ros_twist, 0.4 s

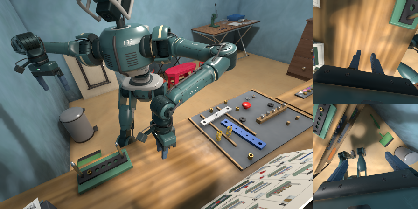R 329 -255 310, 0 0 -100, 0 -100 0, 110. L 485 259 121, 8 -10 -99, -78 -62 0, 30. Base. Camera 829 379 623, -76 -24 -60, -21 97 -13

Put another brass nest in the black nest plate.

right_twist: {linear: {x: 0.000, y: 0.000, z: 0.000}, angular: {x: 0.00, y: 0.00, z: 0.00}}
right_gripper: {position: 0.110}
left_twist: {linear: {x: -0.059, y: 0.229, z: -0.008}, angular: {x: 0.05, y: 0.06, z: -0.01}}
left_gripper: {position: 0.030}
cmd_vel: {linear: {x: 0.000, y: 0.000}, angular: {z: 0.000}}
